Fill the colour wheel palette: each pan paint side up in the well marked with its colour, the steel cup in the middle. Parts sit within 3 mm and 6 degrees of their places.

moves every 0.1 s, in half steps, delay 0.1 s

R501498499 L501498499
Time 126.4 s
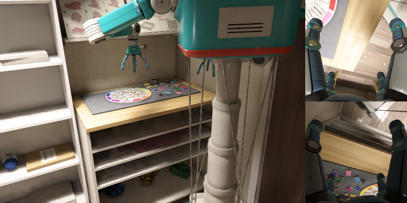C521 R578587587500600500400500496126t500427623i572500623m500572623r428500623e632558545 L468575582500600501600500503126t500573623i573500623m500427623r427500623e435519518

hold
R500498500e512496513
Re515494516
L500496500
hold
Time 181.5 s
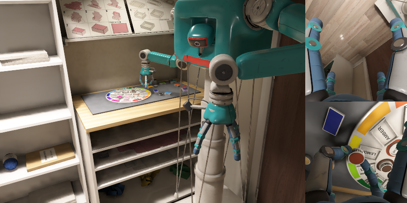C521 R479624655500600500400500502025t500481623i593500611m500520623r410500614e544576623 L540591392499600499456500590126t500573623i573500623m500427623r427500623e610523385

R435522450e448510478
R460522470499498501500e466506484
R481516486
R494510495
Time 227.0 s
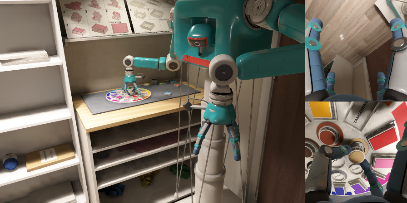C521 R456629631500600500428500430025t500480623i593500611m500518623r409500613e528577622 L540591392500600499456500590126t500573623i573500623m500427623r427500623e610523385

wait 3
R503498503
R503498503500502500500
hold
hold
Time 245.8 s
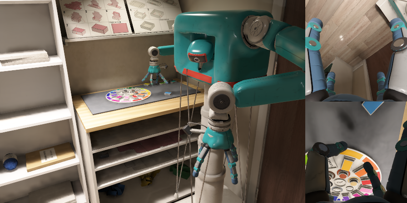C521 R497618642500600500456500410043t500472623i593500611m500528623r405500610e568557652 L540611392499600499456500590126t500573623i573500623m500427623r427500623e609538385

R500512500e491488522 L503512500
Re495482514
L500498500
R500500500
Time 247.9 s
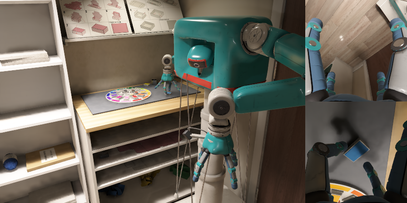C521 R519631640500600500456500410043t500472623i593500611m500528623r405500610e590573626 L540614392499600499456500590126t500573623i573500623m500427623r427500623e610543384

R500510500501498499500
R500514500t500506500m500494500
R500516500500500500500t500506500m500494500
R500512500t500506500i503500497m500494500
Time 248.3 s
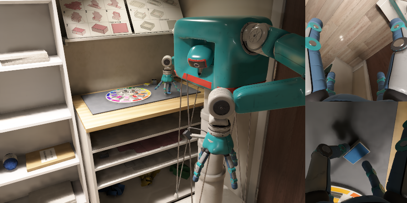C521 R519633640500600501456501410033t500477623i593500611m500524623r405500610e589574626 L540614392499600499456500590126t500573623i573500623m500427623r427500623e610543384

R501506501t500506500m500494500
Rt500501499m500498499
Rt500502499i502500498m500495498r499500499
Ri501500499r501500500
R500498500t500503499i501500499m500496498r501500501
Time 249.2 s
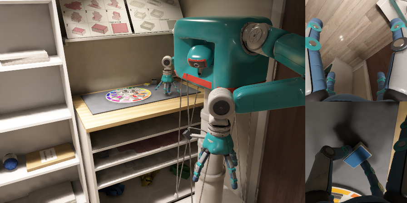C521 R518632640500600500456500410025t500482623i591500613m500520623r407500612e589573626 L540614392499600499456500590126t500573623i573500623m500427623r427500623e610543384

R431460554499502499500e431512559
R412480569499504499500
R398492573
R391496569501502501500
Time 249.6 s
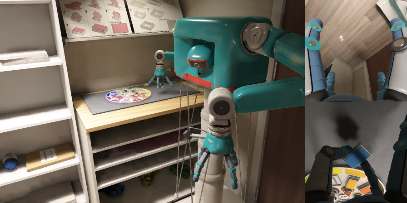C521 R505625651501600500455500411025t500482623i590500614m500520623r407500611e575575639 L540614392499600499456500590126t500573623i573500623m500427623r427500623e610542384

R386496556501504501500
R384498544e383510530
R381498528500502500500e381510517
R380498514500504500500
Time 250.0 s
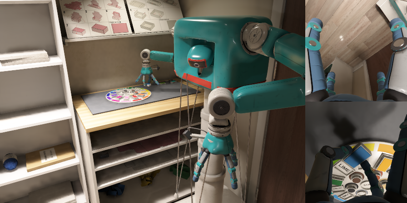C521 R480624664501600500453500412025t500482623i590500614m500520623r407500611e550576649 L540614392499600499456500590126t500573623i573500623m500427623r427500623e610543384

R378498499
R376498486501502501500
R374500474501504501500
R378502466
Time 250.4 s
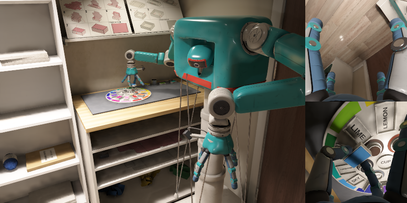C521 R453624664501600500451500413025t500482623i590500614m500520623r407500611e523576649 L540614392499600499456500590126t500573623i573500623m500427623r427500623e610543384

R394510465
R419520471501502501500
R452520482
R475514492
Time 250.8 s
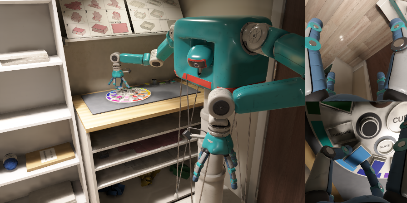C521 R430627657501600501449501414025t500482623i590500614m500520623r407500611e500574642 L540614392499600499456500590126t500573623i573500623m500427623r427500623e610543384

R493508496499500501500
R499502499
hold
hold
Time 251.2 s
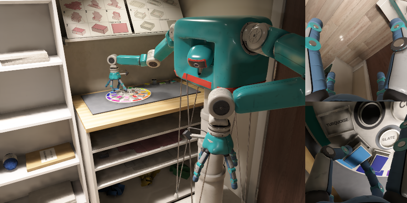C521 R426630656501600500449500414025t500482623i590500614m500520623r407500611e497574640 L540614392499600499456500590126t500573623i573500623m500427623r427500623e610543384

hold
hold
hold
R503498500
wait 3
R503498503
R503498505
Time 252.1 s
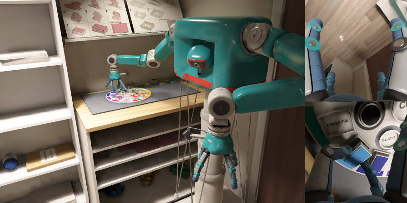C521 R427630656500600500449500414025t500482623i590500614m500520623r407500611e497574640 L540614392499600499456500590126t500573623i573500623m500427623r427500623e609543384

R503500505500502500500
R502504504
R501508501
R500508500
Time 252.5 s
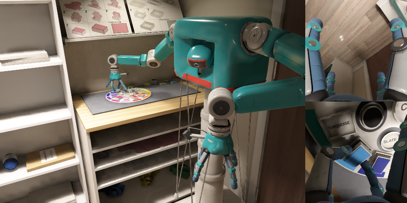C521 R427630657501600500448500414025t500482623i590500614m500520623r407500611e497574640 L540614392499600499456500590126t500573623i573500623m500427623r427500623e609543384

R500508500
R501506501
hold
hold
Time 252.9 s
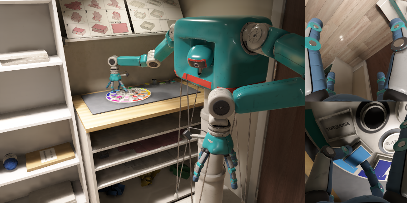C521 R427632657500600500449500414025t500482623i590500614m500520623r407500611e497574640 L540614392499600499456500590126t500573623i573500623m500427623r427500623e609543384

R501500501t500502499i502500499m500497500r501500500
Rt500501500i501500500m500499500r501500500
R501498501t500499500m500501500r499500500
R501496501t500498500m500502500r501500501
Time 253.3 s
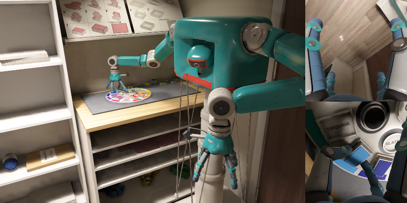C521 R427632657500600500449500414025t500481624i591500613m500520623r408500612e497574640 L540614392499600499456500590126t500573623i573500623m500427623r427500623e610543384

R506484502500502500500t500496500m500504500
R515470508500506500500t500495500m500505500
R535462518500516500500t500492500i504500497m500507500r497500498
R559460530500528500500m500504500r496500497e557508526
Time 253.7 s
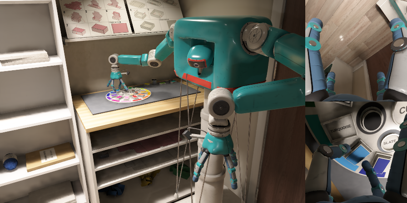C521 R429628658501600500445501416035t500477624i590500614m500525623r409500613e499574641 L540614392500600499456500590126t500573623i573500623m500427623r427500623e609543384

R586472544500542500500i504500497r496500497e578516526
R607488554500550500500i504500497e595520523
R616496560500554500500i503500497r499500499
R617498561500556500500
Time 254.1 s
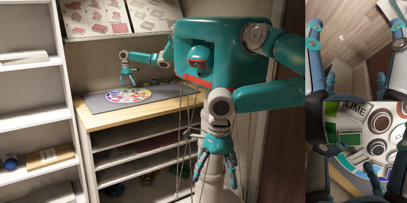C521 R449624669500600500421500438043t500472624i594500611m500528623r405500609e515577647 L540614392500600499456500590126t500573623i573500623m500427623r427500623e610543384

R617498561500556500500i502500498
R617498561500556500500r498500498
R617498561500556500500
R617498561500556500500
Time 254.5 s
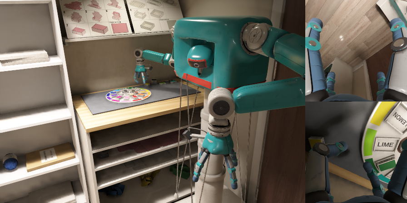C521 R475624682500600500403500477043t500472624i596500609m500528623r405500610e536579649 L540614392500600499456500590126t500573623i573500623m500427623r427500623e609543384

R617498561500556500500
R617498561501556499500e559500488
R618498559501558499500e552498487
R618498559500556500500e548492491
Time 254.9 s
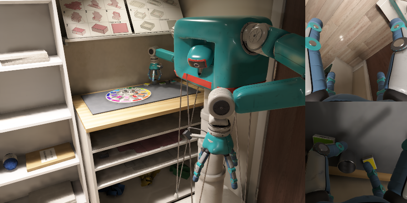C521 R500624695500600500402500520043t500472624i596500609m500528623r405500610e551579647 L540614392499600499456500590126t500573623i573500623m500427623r427500623e609543384

R617500561500554500500
R613506560500554500500
R595520550501548499500
R574532537501536499500
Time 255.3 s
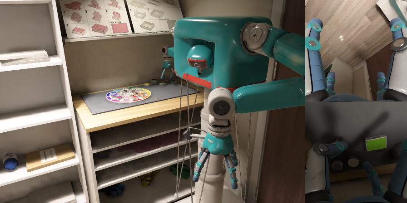C521 R525625708500600500418500558043t500472624i596500609m500528623r405500610e561576646 L540614392499600499456500590126t500573623i573500623m500427623r427500623e609543384

R548528524500522500500
R525520514500512500500
R509510505
hold
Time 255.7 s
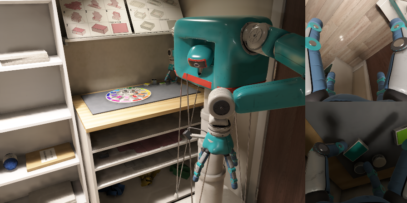C521 R535631713500600500428500570043t500472624i596500609m500528623r405500610e562575646 L540614392499600499456500590126t500573623i573500623m500427623r427500623e609543384

hold
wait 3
R499498499
R497498500
hold
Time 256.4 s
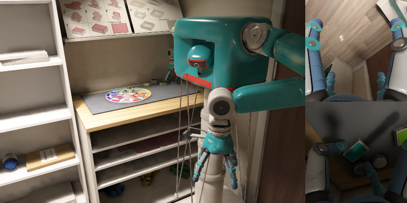C521 R534631713500600500428500570043t500472624i596500609m500528623r405500610e562575646 L540614392499600499456500590126t500573623i573500623m500427623r427500623e610543384

hold
hold
R501504501t500506500m500494500r499500499
R503510503
R503516503t500506500m500494500
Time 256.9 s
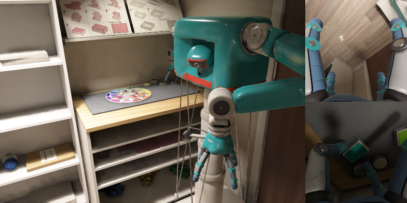C521 R534632713500600500428500570037t500475624i596500609m500525624r405500610e561575646 L540614392499600499456500590126t500573623i573500623m500427623r427500623e609543384

R500516503t500506500m500494500
R500512500t500506500m500494500r498500498
R500506500t500506500m500494500
Rt500502499m500497499
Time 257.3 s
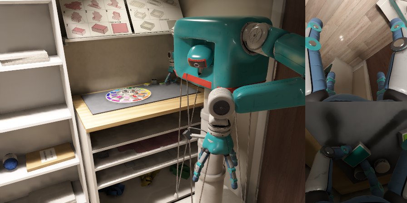C521 R535635713500600500428500569025t500481624i596500609m500520624r406500610e560576646 L540614392499600499456500590126t500573623i573500623m500427623r427500623e609543384

Rt500503498i498500502m500495497r499500499
Ri496500503r501500500
R500498500i495500504
R494486498500498500500
R487468494500494500500
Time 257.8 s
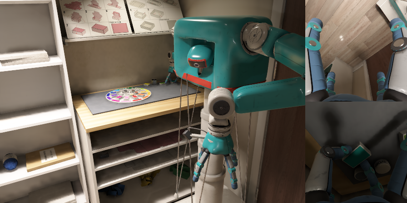C521 R535635713500600500428500569025t500481623i593500611m500519623r409500613e560576646 L540614392499600499456500590126t500573623i573500623m500427623r427500623e609543384

R464450484500486500500
R439440470500478500500
R410448457500468500500i499500501m500496499r497500498
R391466449500460500500e467514501
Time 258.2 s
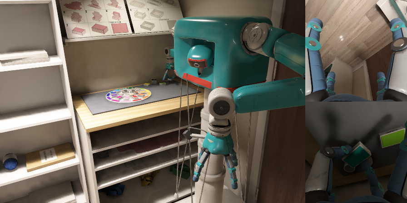C521 R527626710500600500421500562025t500481623i591500612m500519623r410500614e561576646 L540614392499600499456500590126t500573623i573500623m500427623r427500623e609543384

R380482445500456500500e453518501
R377494442500454500500
R379498441499454501500
R377498442499454501500
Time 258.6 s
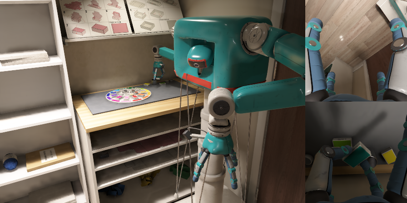C521 R502622698501600501406500534025t500481623i590500613m500520624r408500612e552579647 L540614392499600499456500590126t500573623i573500623m500427623r427500623e610543384

R377498442500454500500
R377500442500454500500
R379500441499454499500
R380498442497456500500
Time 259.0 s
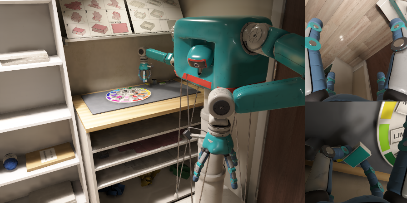C521 R475622685500600501400500499025t500481623i590500613m500520624r408500612e537579648 L540614392499600499456500590126t500573623i573500623m500427623r427500623e610543384

R380500445499456501500
R385506446501456501500e404494482
R401518452500462500500
R421528462499470501500
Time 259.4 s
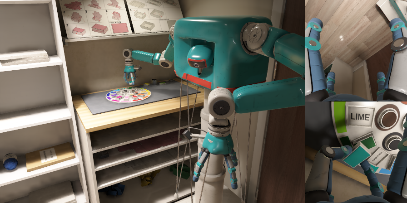C521 R449623672501600501406501466025t500481623i590500613m500520624r408500612e516577647 L540614392499600499456500590126t500573623i573500623m500427623r427500623e610543384

R453528477499482501500
R477520487500492500500
R491508495
R499500499501498501500
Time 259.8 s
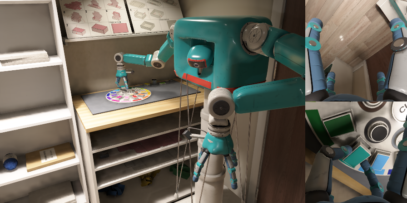C521 R437629666501600500412501452025t500481623i590500613m500520624r408500612e505576643 L540614392499600499456500590126t500573623i573500623m500427623r427500623e610543384

R501498501
hold
hold
hold
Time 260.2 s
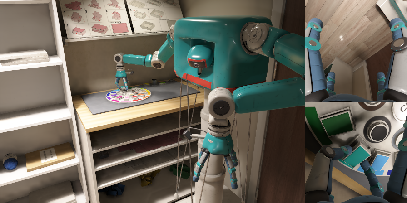C521 R436629666500600501413500451025t500481623i590500613m500520624r408500612e505577643 L540614392499600499456500590126t500573623i573500623m500427623r427500623e610543384

R503502500500502500500
R504506501
R504508501
R503510500
R501510501
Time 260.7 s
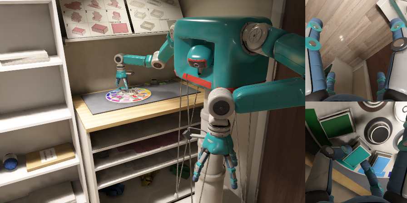C521 R437630666500600501412500452025t500481623i590500613m500520624r408500612e505577642 L540614392499600499456500590126t500573623i573500623m500427623r427500623e609543384

R500506500
hold
hold
hold
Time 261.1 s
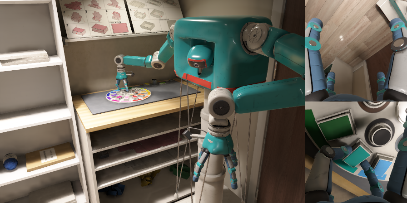C521 R437632666500600501412500452025t500481623i590500613m500519623r408500612e505578642 L540614392499600499456500590126t500573623i573500623m500427623r427500623e609543384

hold
hold
R501500501
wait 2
Rt500501499m500498499
R503498500t500499500m500499500
R503496500t500499500m500502500
R501494501t500498500m500503500
R504484504t500496500m500504500
R513470509500504500500t500492500i502500499m500507500r499500499
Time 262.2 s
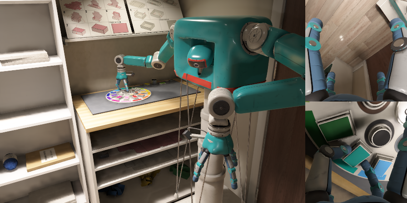C521 R437632666500600501412500452028t500480623i590500613m500521624r408500612e506578642 L540614392499600499456500590126t500573623i573500623m500427623r427500623e610543384

R534462522500510500500i504500497r498500498
R556460536500516500500i504500497r497500497
R582474552500522500500i503500497
R602490563500526500500i502500498r498500498
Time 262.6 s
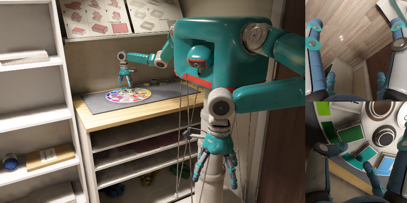C521 R444625671500600501409501458042t500472623i594500611m500527624r406500611e512576646 L540614392500600499456500590126t500573623i573500623m500427623r427500623e609543384

R612496570497528500500i502500498
R613496571499530501500r499500499
R615498570500530500500
R613498571501530499500i503500497
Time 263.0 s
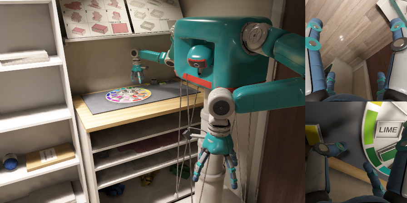C521 R468624686500600500402500478043t500472623i594500611m500528624r404500609e531576650 L540614392500600499456500590126t500573623i573500623m500427623r427500623e609543384

R613498571500530500500i503500497e561492503
R613498571500530500500i502500498e554490502
R613498571500530500500
R613498571501530499500
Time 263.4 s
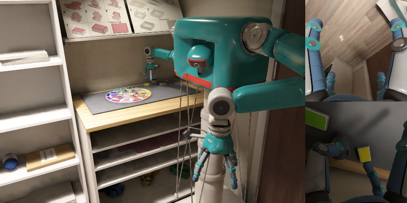C521 R492624701500600500400500501043t500472623i594500611m500528624r404500608e545574652 L540614392499600499456500590126t500573623i573500623m500427623r427500623e609542384

R606502564501528499500i502500498
R593508558500524500500
R569520543500518500500
R544530528501512499500i502500498
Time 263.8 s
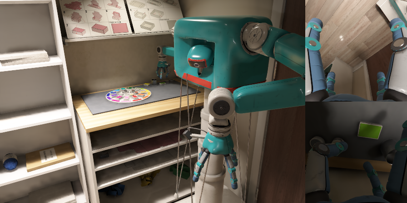C521 R516625716500600500402500522043t500472623i593500612m500528624r404500608e552569654 L540614392499600499456500590126t500573623i573500623m500427623r427500623e609543384

R524528516501506499500
R507520504i502500498
R500510500i502500498
Ri502500498
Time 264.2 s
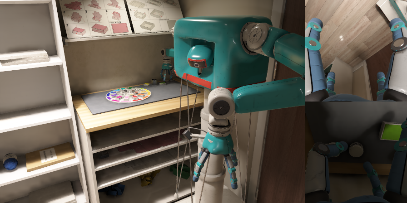C521 R522631720500600500404500527043t500472623i592500613m500528624r404500608e551569654 L540614392499600499456500590126t500573623i573500623m500427623r427500623e609543384

hold
R500498500
R500500500t500505500i506500495m500495500
R500506500t500506500m500494500
R499510501t500506500m500494500
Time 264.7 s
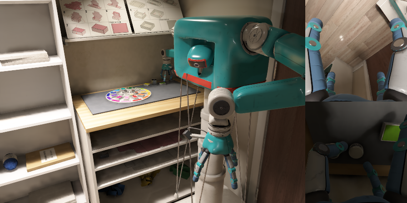C521 R522631720500600500404500527041t500473623i591500613m500527624r404500608e551569654 L540614392499600499456500590126t500573623i573500623m500427623r427500623e610543384

R500514500t500506500m500494500
R501518501t500506500m500494500
R503514500t500506500m500494500
R500508500t500501499m500497499
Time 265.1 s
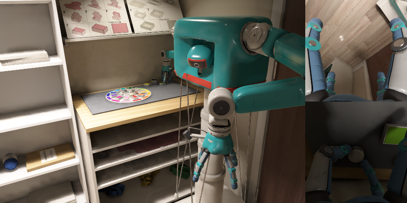C521 R522635720500600500404500527026t500481624i596500609m500520624r404500608e549569654 L540614392499600499456500590126t500573623i573500623m500427623r427500623e610543384

Rt500502498i499500501m500495497r502500502
Ri498500502
Rt500503499m500496498r503500503
R500496500i498500502r504500503
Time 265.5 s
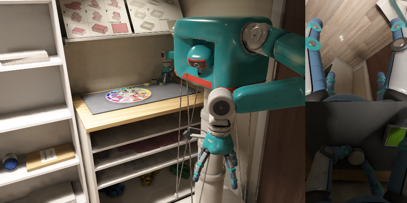C521 R522636720500600500404500527024t500481623i595500609m500519623r405500609e549570654 L540614392499600499456500590126t500573623i573500623m500427623r427500623e610543384

R498484496
R491470489500502500500
R474452472500506500500i499500501r501500501
R457442452500508500500
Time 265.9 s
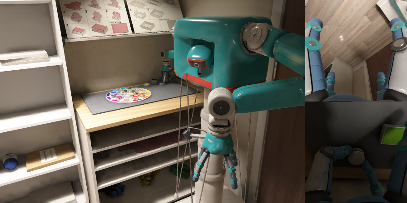C521 R521633719500600500404500528025t500481623i594500611m500519623r409500613e551570654 L540614392499600499456500590126t500573623i573500623m500427623r427500623e609543384

R436456430500512500500
R421476414499516501500e495544469
R413490405499516501500e480550466
R412494403500516500500e474544469
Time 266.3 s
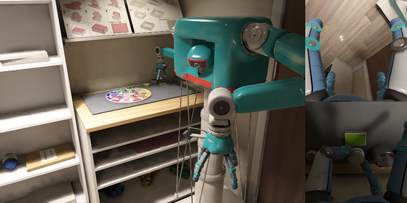C521 R508624704500600500407500536025t500481623i593500612m500519623r409500613e554576649 L540614392499600499456500590126t500573623i573500623m500427623r427500623e609543384

R412496403500516500500e479520487
R411498405499518501500e488496508
R413498405499518501500e484482521
R413498405499516501500e470484519
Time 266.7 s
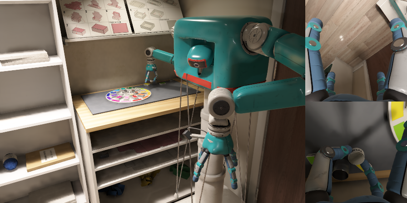C521 R489624683500600501412500548025t500481623i593500612m500519623r410500613e550581646 L540614392499600499456500590126t500573623i573500623m500427623r427500623e610543384

R412500403497516500500e451496510
R410500402497518500500e440498508
R412498403499518501500e432500504
R413496405499516501500e425502497
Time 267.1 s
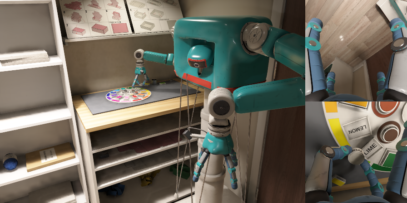C521 R470624662501600500419500558025t500481623i593500612m500519623r410500613e540579649 L540614392499600499456500590126t500573623i573500623m500427623r427500623e610543384

R413500405500516500500e417504491
R416502407500516500500e416502487
R432512423499514501500e429508477
R447520442499512501500
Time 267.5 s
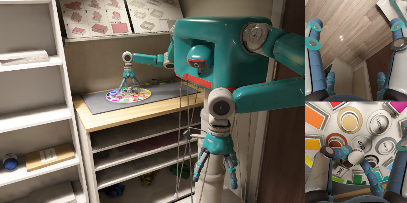C521 R451624641501600500426500567025t500481623i593500612m500519623r410500613e522579647 L540614392499600499456500590126t500573623i573500623m500427623r427500623e610543384

R468522464
R485518481500504500500
hold
hold
